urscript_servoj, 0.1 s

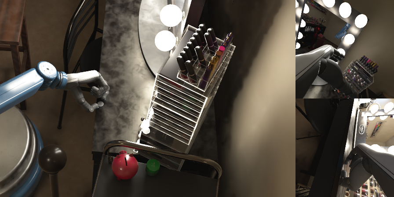R joints 8 19 -65 79 -55 -41 31, 572 -46 5, 66 -40 -64, 54 84 2, 14, tips 23 41 154, 25 92 156, 9 62 106, -14 57 94, -30 56 85. L joints -13 17 -14 140 5 -48 83, 586 88 516, 50 -78 -38, -85 -52 -6, 136, tips 21 15 175, 30 -148 177, 6 -149 178, -18 -150 173, -40 -147 146. Torso joints 673. Camera 575 -1093 1608, 9 56 -82, 99 2 12
servoj([0.1346, 0.3370, -1.1294, 1.3831, -0.9609, -0.7165, 0.5368]) # right
rq_move(228) # right
set_thumb([0.023, 0.041, 0.154]) # right
set_index([0.025, 0.092, 0.156]) # right
set_middle([0.009, 0.062, 0.106]) # right
set_ring([-0.014, 0.057, 0.094]) # right
set_little([-0.030, 0.056, 0.085]) # right
servoj([-0.2273, 0.3008, -0.2514, 2.4434, 0.0826, -0.8320, 1.4407]) # left
rq_move(0) # left
set_thumb([0.021, 0.015, 0.175]) # left
set_index([0.030, -0.148, 0.177]) # left
set_middle([0.006, -0.149, 0.178]) # left
set_ring([-0.018, -0.150, 0.173]) # left
set_little([-0.040, -0.147, 0.146]) # left
set_torso([0.673])

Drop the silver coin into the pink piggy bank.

servoj([0.1345, 0.3356, -1.1290, 1.3764, -0.9665, -0.7128, 0.5438]) # right
set_thumb([0.026, 0.041, 0.154]) # right
set_index([0.024, 0.091, 0.157]) # right
set_middle([0.009, 0.061, 0.105]) # right
set_little([-0.029, 0.056, 0.085]) # right
servoj([-0.2260, 0.3010, -0.2513, 2.4428, 0.0833, -0.8330, 1.4408]) # left
